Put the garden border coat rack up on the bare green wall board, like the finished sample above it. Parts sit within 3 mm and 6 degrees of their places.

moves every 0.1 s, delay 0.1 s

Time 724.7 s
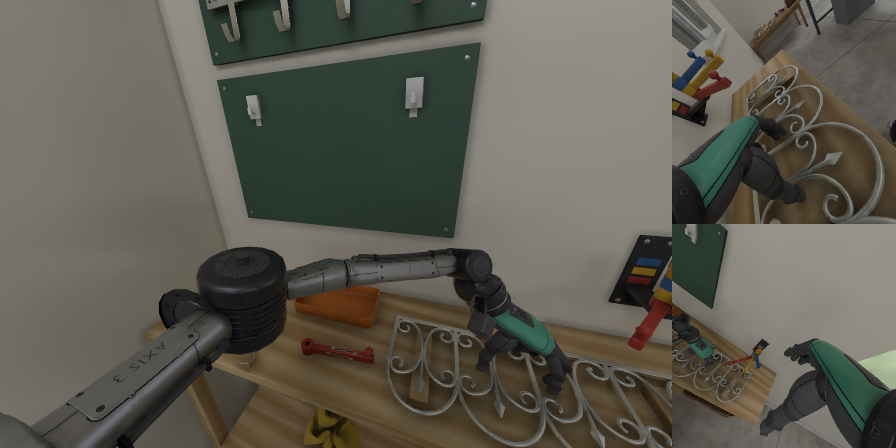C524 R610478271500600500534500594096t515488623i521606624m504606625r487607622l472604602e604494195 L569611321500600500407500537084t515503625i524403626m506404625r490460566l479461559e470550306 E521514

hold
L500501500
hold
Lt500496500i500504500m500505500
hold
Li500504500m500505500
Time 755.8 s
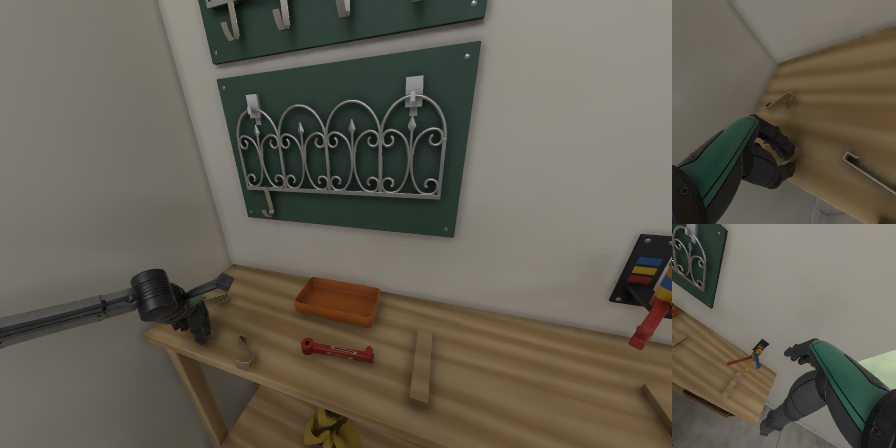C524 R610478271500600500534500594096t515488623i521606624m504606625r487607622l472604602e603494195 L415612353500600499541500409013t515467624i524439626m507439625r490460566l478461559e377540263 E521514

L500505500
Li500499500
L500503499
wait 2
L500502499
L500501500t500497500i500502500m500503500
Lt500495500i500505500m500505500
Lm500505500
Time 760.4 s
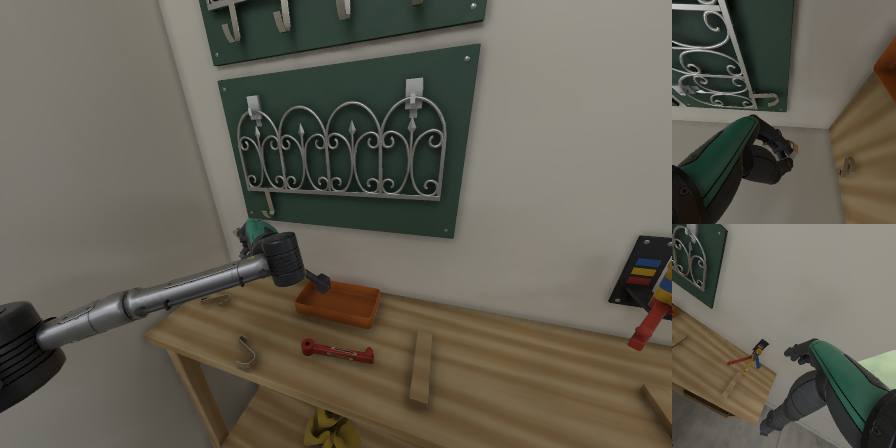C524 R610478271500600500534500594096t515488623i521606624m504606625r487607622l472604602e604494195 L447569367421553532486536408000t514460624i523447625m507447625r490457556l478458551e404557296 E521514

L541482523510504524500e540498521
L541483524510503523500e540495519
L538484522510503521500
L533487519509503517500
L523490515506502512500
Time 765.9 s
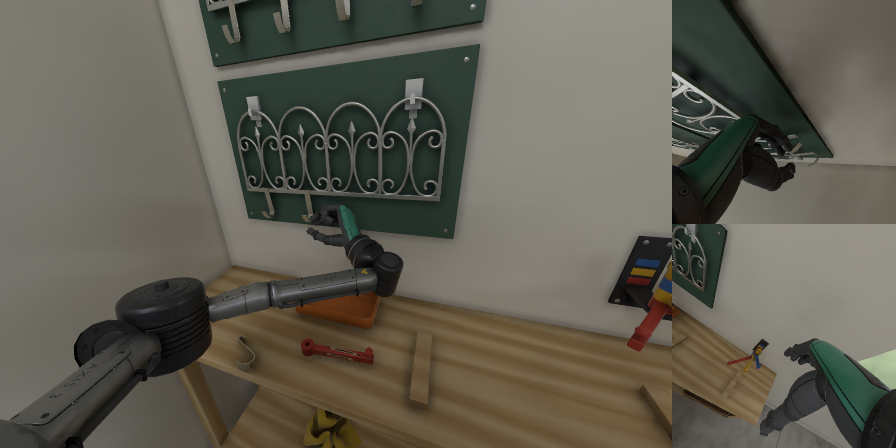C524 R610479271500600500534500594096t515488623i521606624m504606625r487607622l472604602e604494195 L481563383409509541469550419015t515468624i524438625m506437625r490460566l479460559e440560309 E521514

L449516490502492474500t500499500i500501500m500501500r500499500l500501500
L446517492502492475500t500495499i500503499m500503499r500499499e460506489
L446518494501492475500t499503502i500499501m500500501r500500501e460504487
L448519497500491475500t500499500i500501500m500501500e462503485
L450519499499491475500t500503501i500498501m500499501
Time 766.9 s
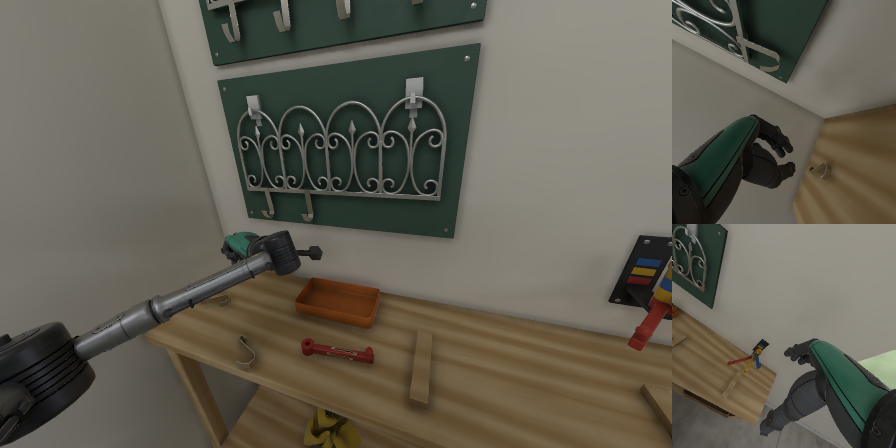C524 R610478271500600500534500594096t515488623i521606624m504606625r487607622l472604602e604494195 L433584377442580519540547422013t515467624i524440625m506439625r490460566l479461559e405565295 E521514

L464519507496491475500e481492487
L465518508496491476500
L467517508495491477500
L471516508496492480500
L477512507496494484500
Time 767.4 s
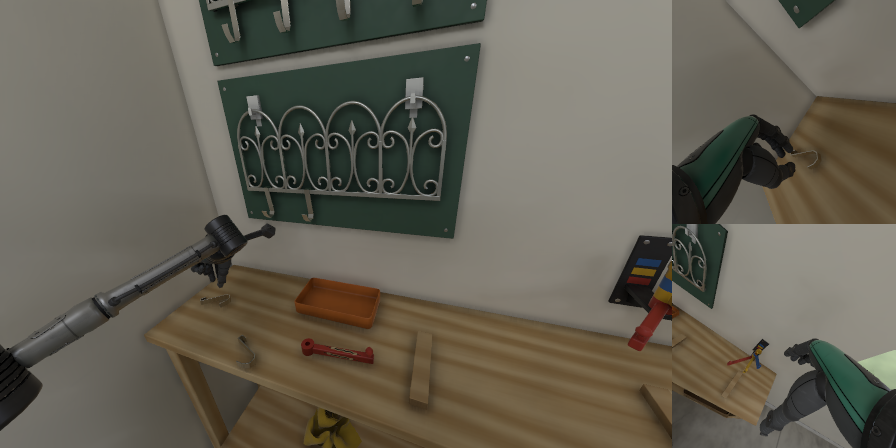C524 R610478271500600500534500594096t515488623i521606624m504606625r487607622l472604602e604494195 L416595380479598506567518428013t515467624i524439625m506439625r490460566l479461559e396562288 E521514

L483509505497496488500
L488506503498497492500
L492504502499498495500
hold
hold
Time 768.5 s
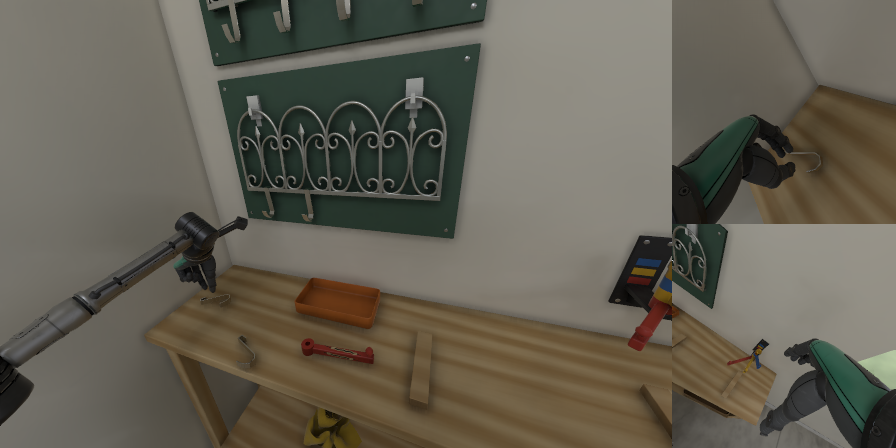C524 R610478271500600500534500594096t515488623i521606624m504606625r487607622l472604602e604494195 L409601383500600500574500433013t515467624i524439625m506439625r490460566l479461559e395562287 E521514

L517526502
L511524501
L504519500
L500513500
L500509500
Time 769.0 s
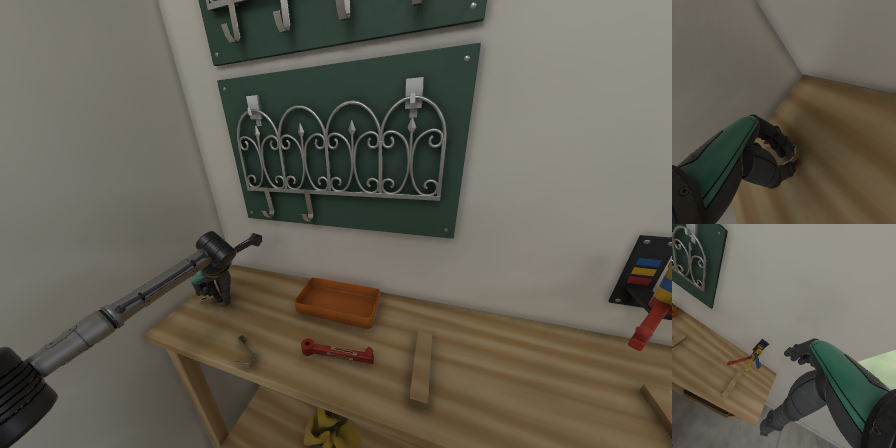C524 R610478271500600500534500594096t515488623i521606624m504606625r487607622l472604602e604494195 L415613384500600500574500433013t515467624i524440625m506439625r490460566l479461559e399567288 E521514

L500505500
hold
L500504500
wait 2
L500502500
L500501500t500497500i500502500m500503500
Lt500495500i500505500m500505500
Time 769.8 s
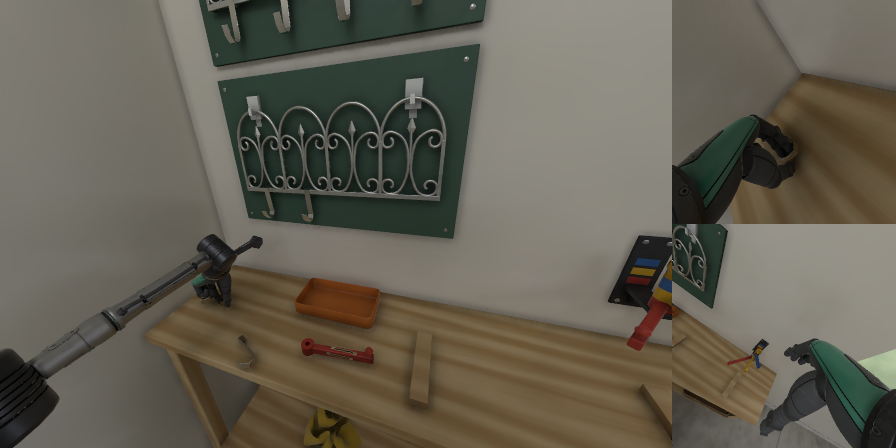C524 R610478271500600500534500594096t515488623i521606624m504606625r487607622l472604602e604494195 L415614384500600500574500433013t515467624i524440625m506439625r490460566l479461559e399568289 E521514

Lm500505500
Lt501494500i500505500m500505500
Lt500494500i500505500m500505500
Lt500494500i500505500m500505500
L499501500t501496498i500501499m500502499
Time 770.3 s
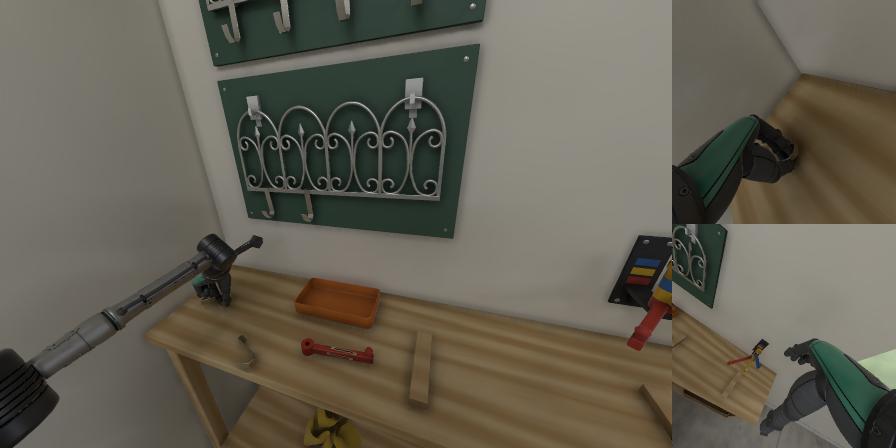C524 R610478271500600500534500594096t515488623i521606624m504606625r487607622l472604602e604494195 L415614384500600500574500433001t515463625i524446626m507446626r490460566l479461559e399568289 E521514

L499499500t501490496i499503498m499503497r500500499l500499499
L499496500t502484493i498505497m499506496r500500497l501500497
L500491500t502484494i498507497m499507496
L500488499r500500497l501499497
L500486499t501491497i499506498m500505498r500500497l501500497
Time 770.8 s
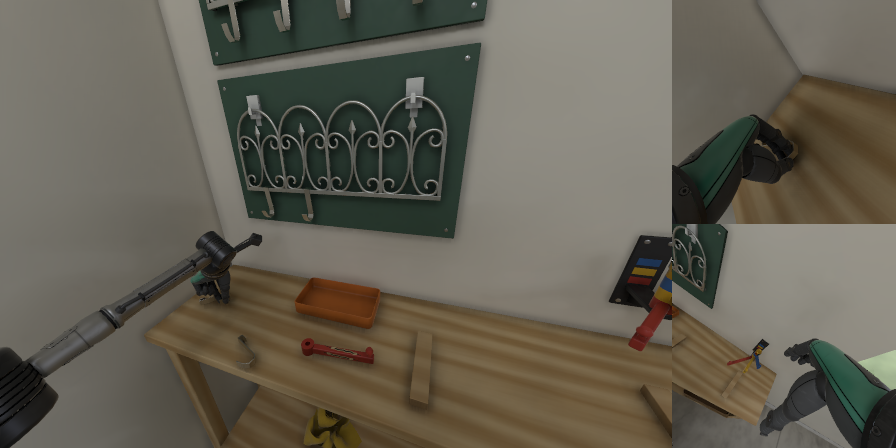C524 R610478271500600500534500594096t515488623i521606624m504606625r487607622l472604602e604494195 L415612384500600500574500433000t515460624i523446625m506446625r490460563l479461557e399568288 E521514

L500486500
L500489501r500500497l500500498
L500493500i499505498l500500498
L500496500r499499497
Ll500499498
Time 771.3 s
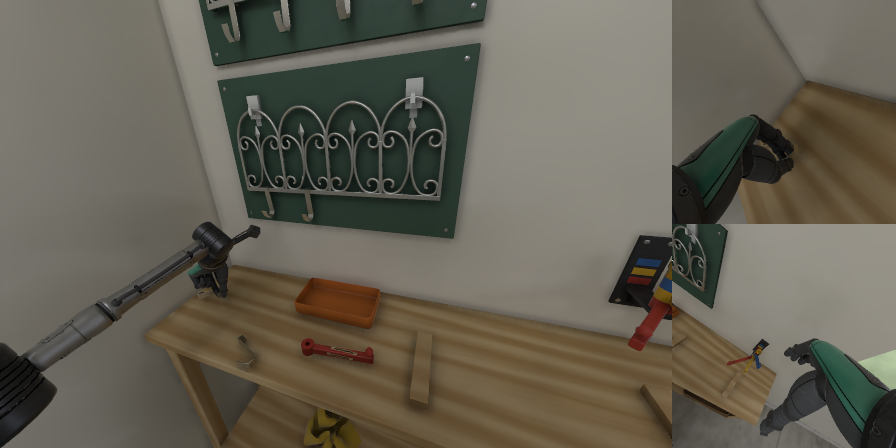C524 R610478271500600500534500594096t515488623i521606624m504606625r487607622l472604602e604494195 L415606384500600500574500433000t515460624i524446625m507446625r491460559l479461553e399566289 E521514

hold
hold
L501498497501502502500r500499499l500499499
L503496495503504505500e492495495
L504495493504505507500
L505494491505505508500r500498499l500499500
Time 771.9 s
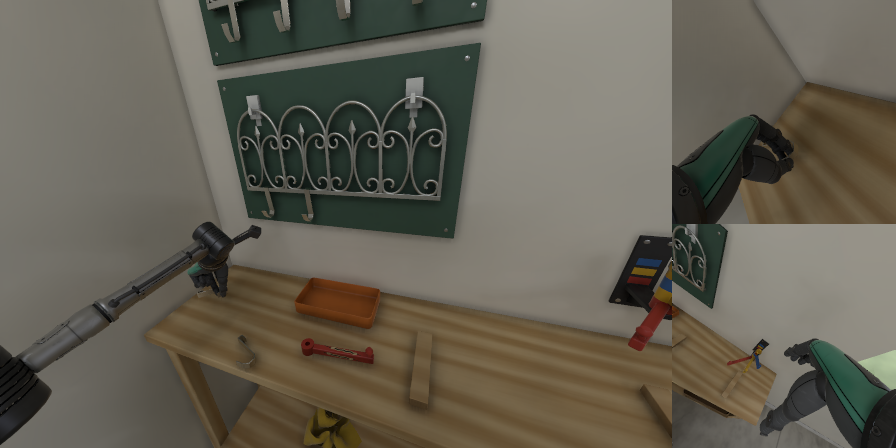C524 R610478271500600500534500594096t515488623i521606624m504606625r487607622l472604602e604494195 L415605383497600502572504431000t515460624i524446625m507446625r490459557l478459551e397565288 E521514

L508491487506507512500
L512489484508510517500
L516487481510512520500
L520486480510513521500t501489496i499506498m499506497
L523486480510513522500t501490497
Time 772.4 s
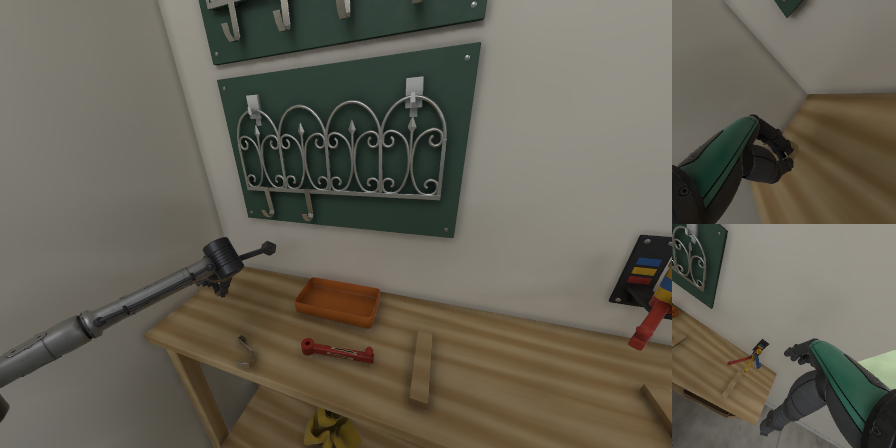C524 R610478271500600500534500594096t515488623i521606624m504606625r487607622l472604602e604494195 L419600377474595517557529424000t515460624i524446625m507446625r490457556l478458551e392563283 E521514

L526486481510512523500t501488496
L530486481509512524500t501487495i498507497m499507496
L534485482508511524500t501486495
L539484484507511524500
L543483486507510525500e519513514
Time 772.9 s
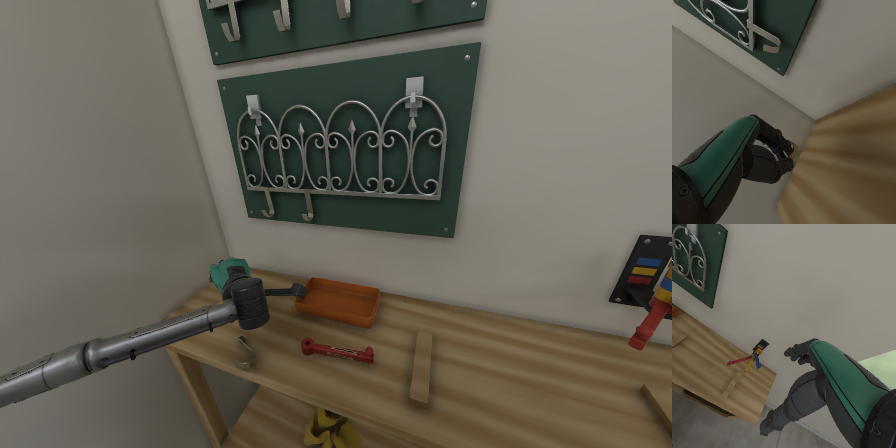C524 R610478271500600500534500594096t515488623i521606624m504606625r487607622l472604602e604494195 L432592368445573540521559422000t514460624i523447625m506447625r490457556l478458551e392565283 E521514

L549481488506509526500e527514519
L554479491505508526500e533514522
L559477495503506526500e541514525
L561475499502504525500e547510526
L562474503501502524500t501488496i499506498m500506497e552504526
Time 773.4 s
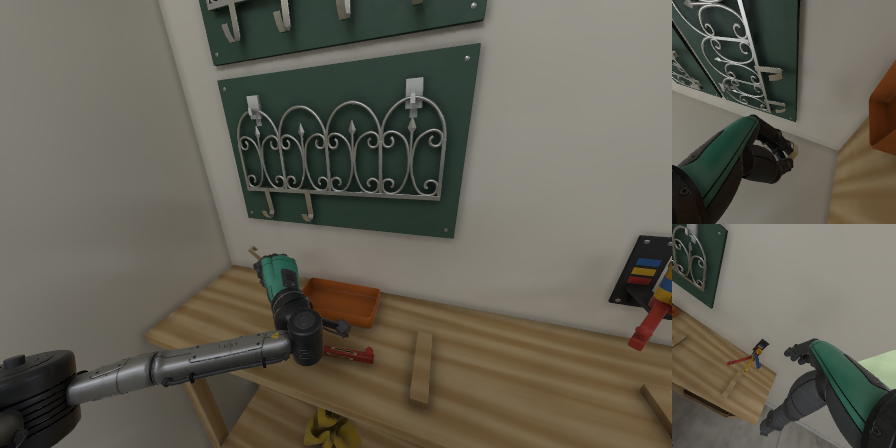C524 R610478271500600500534500594096t515488623i521606624m504606625r487607622l472604602e604494195 L458581363426539555481567428000t514460624i523447625m505447625r490457556l478458551e407572293 E521514

L561472508500500522500t501490497i499505498m500505498e555504522
L559470512498498520500t501488496i499506498m500506497e560510514
L556469516497496519500t501486495i498507497e562506511
L550470518496494517500m500507496
L543471518496493515500
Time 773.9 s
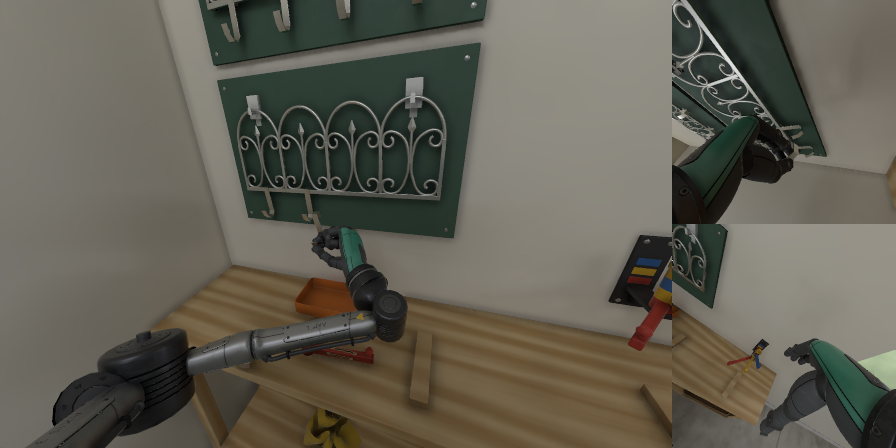C524 R610478271500600500534500594096t515488623i521606624m504606625r487607622l472604602e604494195 L488565367416509553459553426000t514460624i523447625m506447625r490457556l478458551e437576303 E521514

L531477515497494511500t502486495
L520484511498495507500
L509492507498498503500
L502497503499500501500
hold
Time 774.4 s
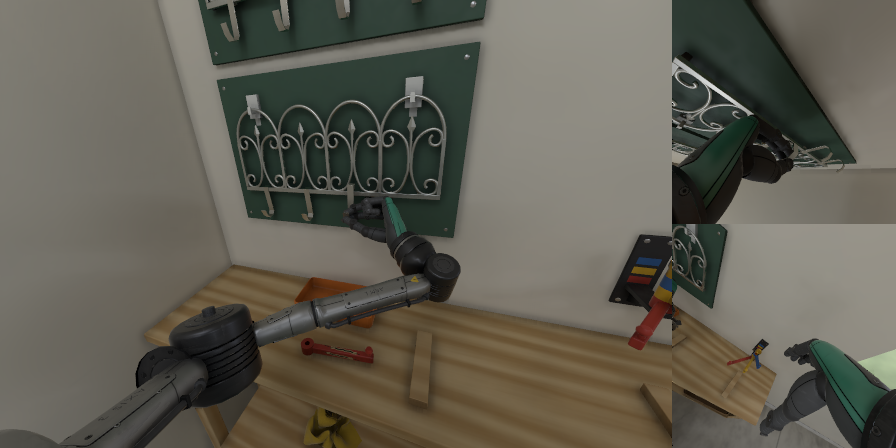C524 R610478271500600500534500594096t515488623i521606624m504606625r487607622l472604602e603494195 L503554373410496543459542419000t514460624i523447625m507447625r490457556l478458551e457569305 E521514

hold
hold
L500500500
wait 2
L501501503499499499500
L502503507498499499500
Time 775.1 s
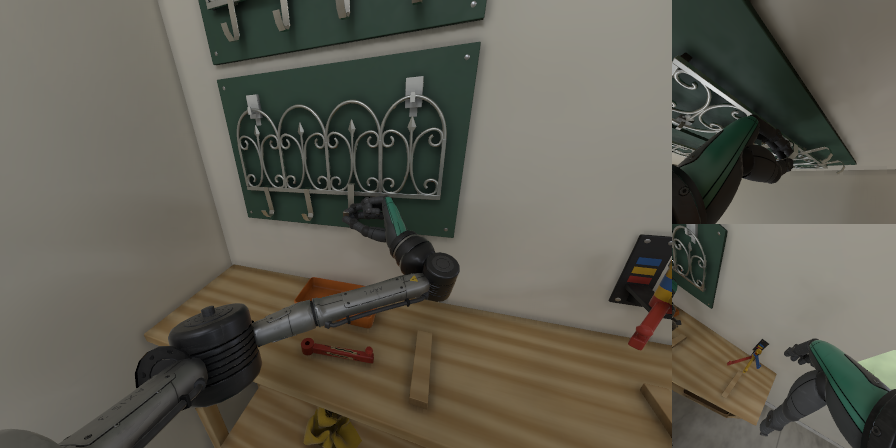C524 R610478271500600500534500594096t515488623i521606624m504606625r487607622l472604602e603494195 L503554373410496544458542419000t514460624i523447625m507447625r490457556l478458551e457569305 E521514

L503503508
L503501507
L502500507
L502500507
L502501506499500500500
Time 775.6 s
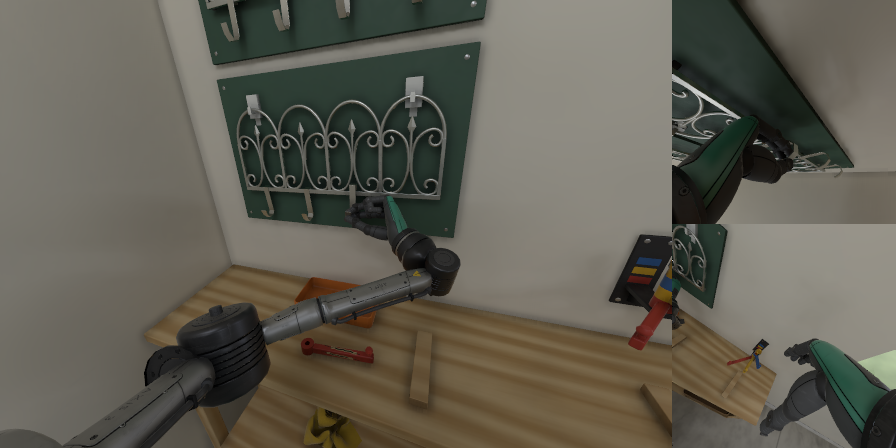C524 R610478271500600500534500594096t515488623i521606624m504606625r487607622l472604602e603494195 L504555377410497543460541418000t514460624i523447625m507447625r490457556l478458551e460569304 E521514

L502501505498500500500
L501502503
L500504501
L500506499t501490496i500504498m499504498
L499507498
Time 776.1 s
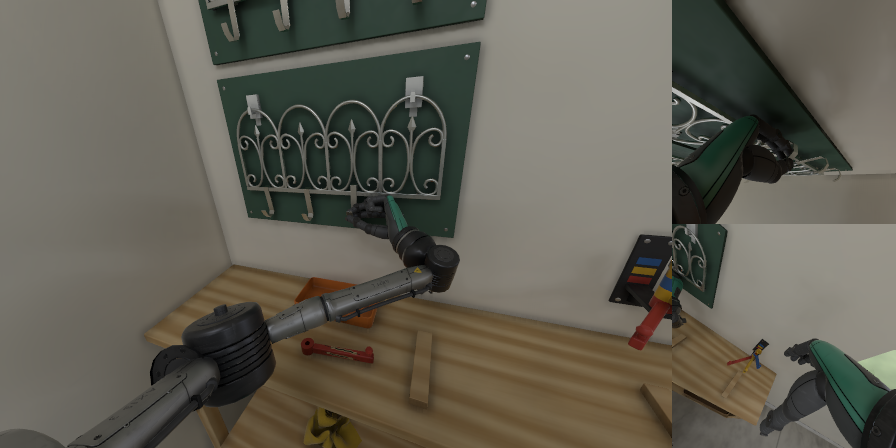C524 R610478271500600500534500594096t515488623i521606624m504606625r487607622l472604602e603494195 L505556379410498543460539417000t514460624i523447625m506447624r490457556l478458551e462568304 E521514

L499507498501500500500t500491497
L499506499502500500500
hold
L500501500
hold
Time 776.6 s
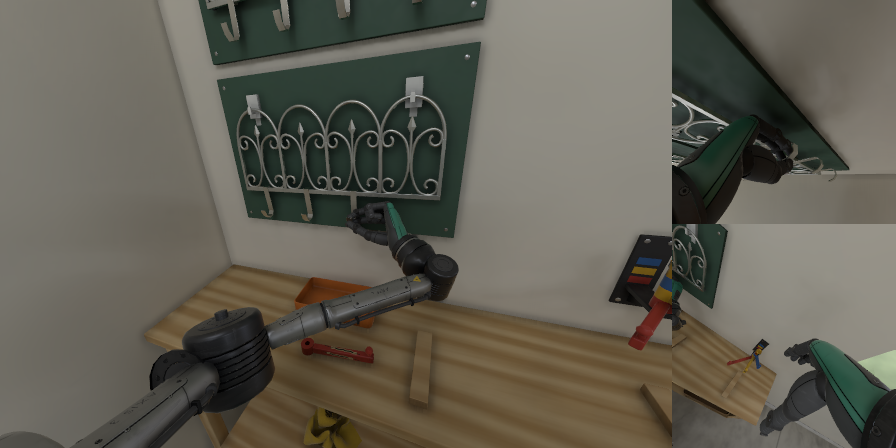C524 R610478271500600500534500594096t515488623i521606624m504606625r487607622l472604602e603494195 L505560379410497543460541418000t514461624i524447625m506447625r490457556l478458551e461570304 E521514

hold
Lt500495498i499503499m500502499
Lt500501500i500501500m500501500
Li500499500m500499500
Lt500501500i500498500m500498500
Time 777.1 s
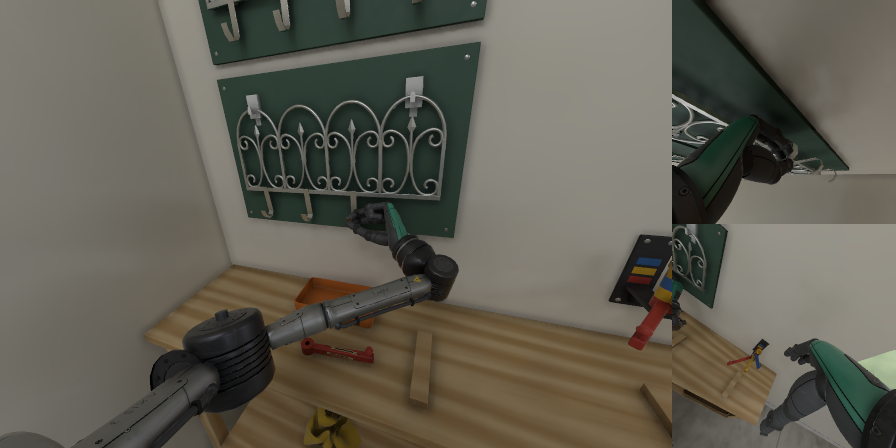C524 R610478271500600500534500594096t515488623i521606624m504606625r487607622l472604602e603494195 L505560379410497543460541418000t514461624i524446625m506446625r490457556l478458551e461570304 E521514

Lt500502500i500497500m500497500
Lt500503500i500497500m500497500
Lt500507500i500492500m500492500r500502504l501502502
Lr500501504l500501503
Lt501505500r500502507l501502506
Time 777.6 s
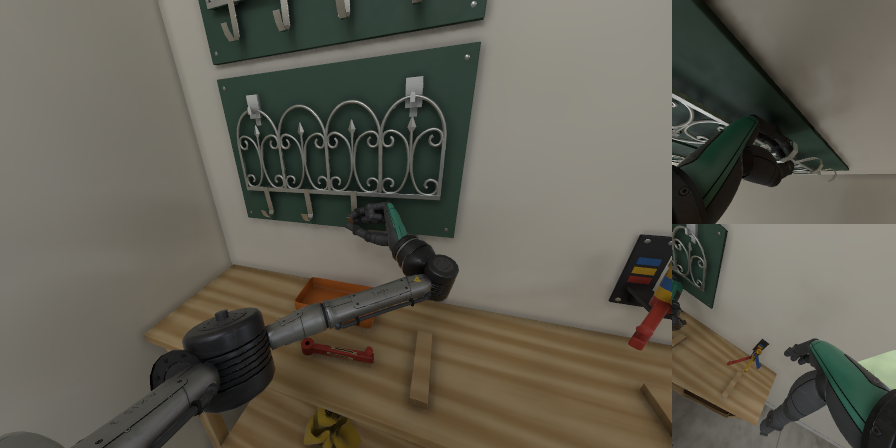C524 R610478271500600500534500594096t515488623i521606624m504606625r487607622l472604602e603494195 L505560379410497543460541418009t514466624i524441625m506442625r490457556l478458551e461570304 E521514

Lm500498500l500500504
Lr500500503l500500502
Lr500500502l500500502
Lr500500502
hold
Lr500500502l500500501
hold
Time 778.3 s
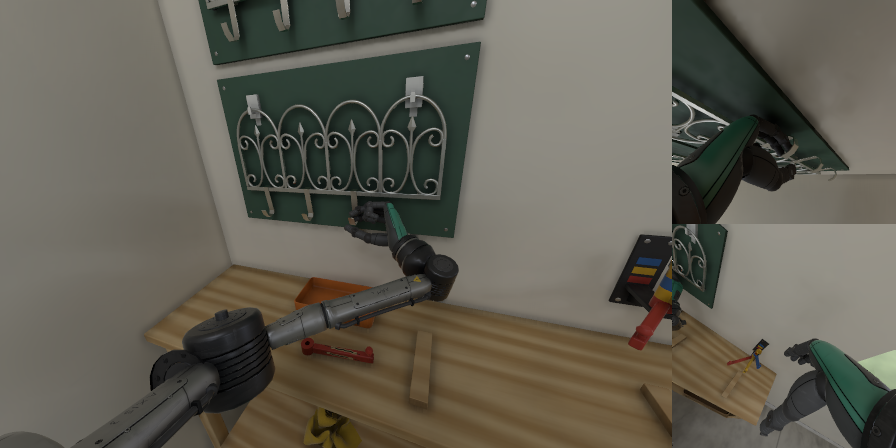C524 R610478271500600500534500594096t515488623i521606624m504606625r487607622l472604602e603494195 L505560379410497543460541418019t515470624i524436625m506436625r490459566l478460559e461570304 E521514

hold
L507500496l501501501
L513500493500500499500
L515500490499500497500
L508500487499501494500t500498500i500501500m500502500
L488501482498501489500i499500500m501500500e482505502
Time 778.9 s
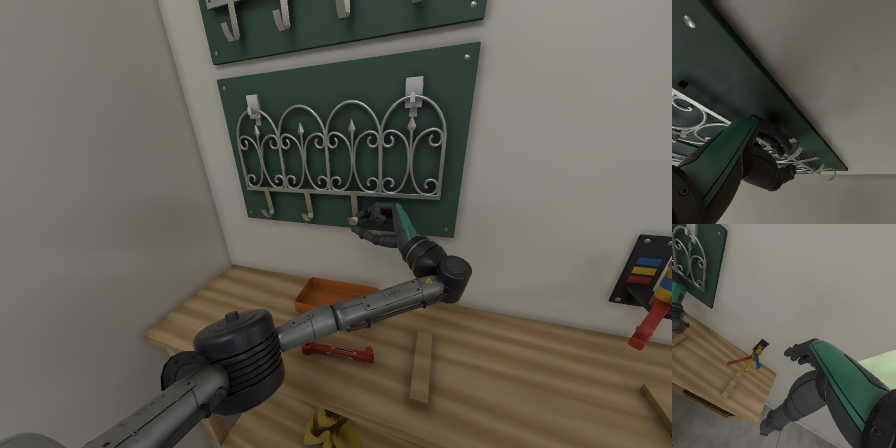C524 R610478271500600500534500594096t515488623i521606624m504606625r487607622l472604602e603494195 L509560376410500543461541418019t515470624i524436625m506436625r490459566l479461560e465570303 E521514

L465504479496501486500t501493498i499502499m500502499r500500498l500500499e461516501
L447506479495501484500t500498500i500503500m500502500r500501500l500499500e450531492
L438509482494501484500t500496499i500501500m500502500r500500499l500500499e450543480
L434511489494501485500t500493498i500503500m500503499r500500498l500500498e453542474
L435514497492500486500t500502501i500499501m500499501r500500501l500500501e453530476
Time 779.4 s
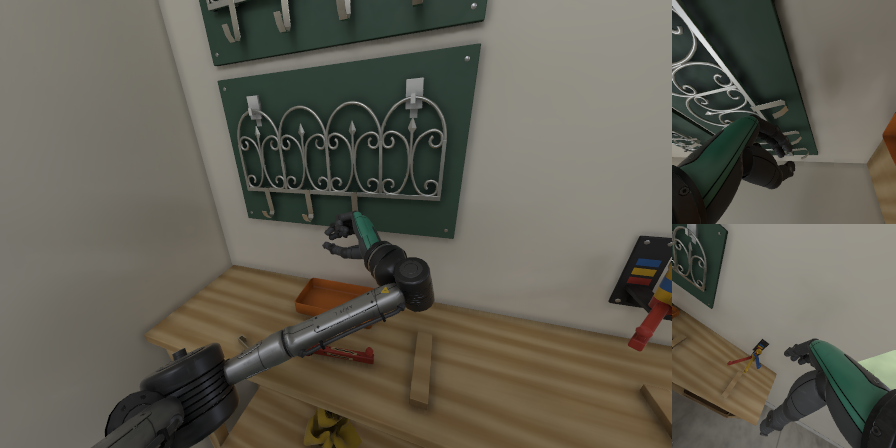C524 R610478271500600500534500594096t515488623i521606624m504606625r487607622l472604602e604494195 L488565366415527545469544416011t515465623i523439625m506439625r490460565l479461559e447582300 E521514

L441516507491501487500t500499500i500501500m500501500r500500501l500500501
L450516514490501489500t499505502i501500501m500499501
L462514516490501492500
L475509514492501496500
L488504509495501498500t500501500
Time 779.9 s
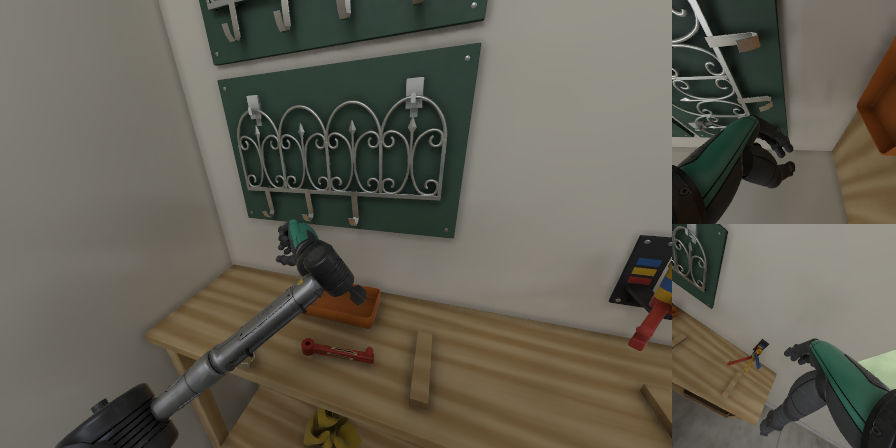C524 R610478271500600500534500594096t515488623i521606624m504606625r487607622l472604602e604494195 L463573371423549541474535410012t515467624i524439626m506439625r490460566l479461559e428590291 E521514

hold
L499500500500500500500
hold
B500499500
B500492500
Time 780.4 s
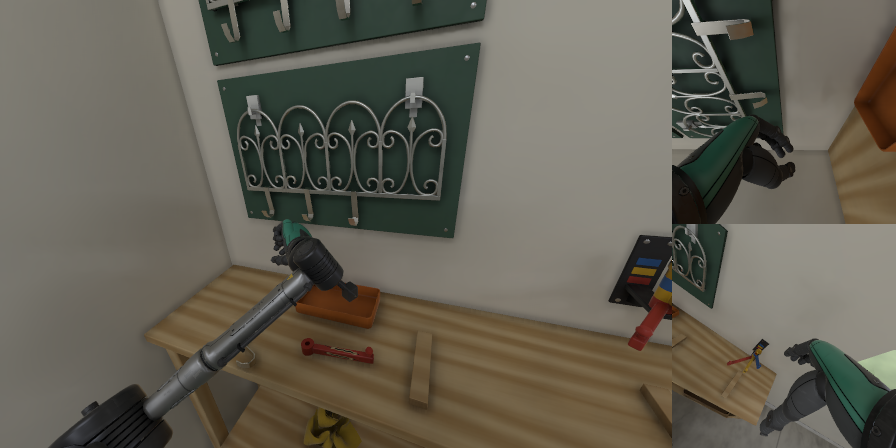C524 R610478271500600500534500594096t515488623i521606624m504606625r487607622l472604602e604494195 L461574372424551540474533409013t515467624i524439626m506439625r490460566l479461559e425590290 E521514

L501499500 B500479499
B501464498
B501454498
B501451498
B500454498
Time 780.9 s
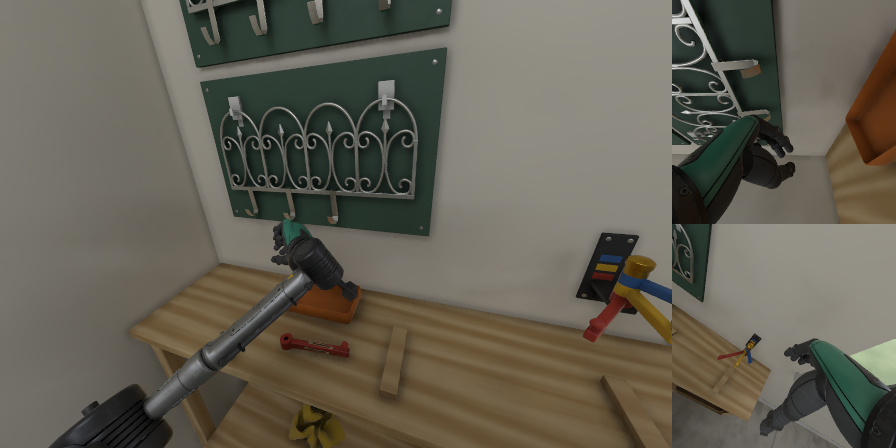C524 R610478271500600500534500594096t515488623i521606624m504606625r487607622l472604602e601494196 L461574373424551540474533409013t515467624i524439626m506439625r490460566l479461559e423589291 E520514

B500464498
B500478499
hold
hold
hold
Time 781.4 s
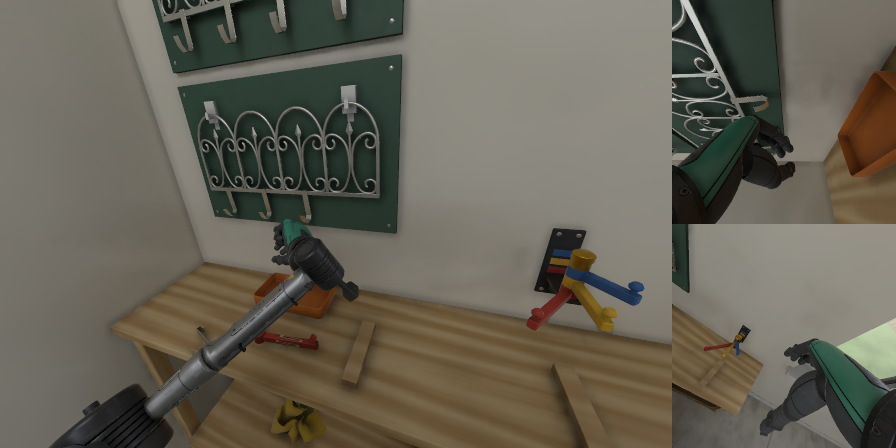C524 R610479271499600500534500594096t515488623i521606624m504606625r487607622l472604602e603494195 L461573373424551540474533409013t515467624i524439626m506439625r490460566l479461559e425590291 E521514

hold
hold
hold
hold
hold
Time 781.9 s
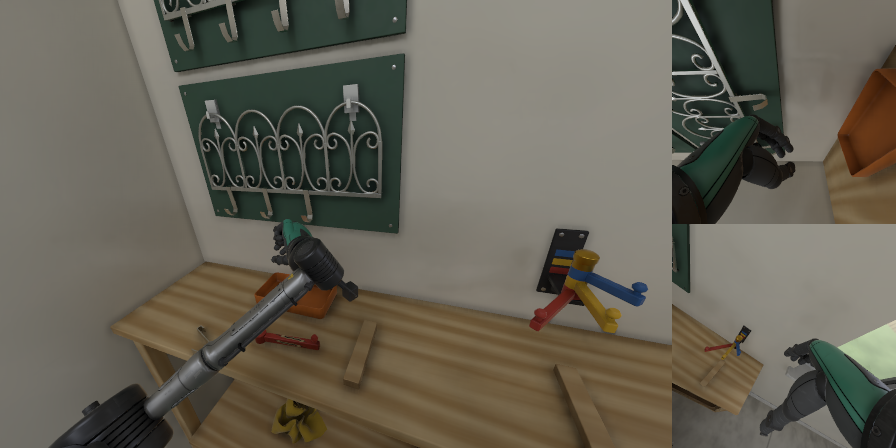C524 R610478271500600500534500594096t515488623i521606624m504606625r487607622l472604602e603494195 L461573373424551540474533409013t515467624i524439626m506439625r490460566l479461559e425590291 E521514

hold
hold
L497501498497500498500
L492503496494500495500
L484506494491499492500
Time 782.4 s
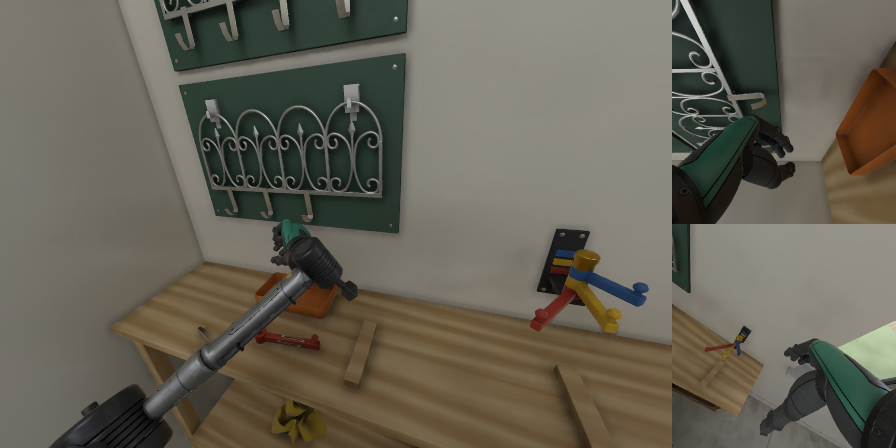C524 R610478271500600500534500594096t515488623i521606624m504606625r487607622l472604602e603494195 L460574372425554539475531408013t515467624i524439626m506439625r490460566l479461559e425590290 E521514

L479508493488499490500
L474511490485499486500
L470512488484499484500
L465515486483499482500
L462516486484500481500
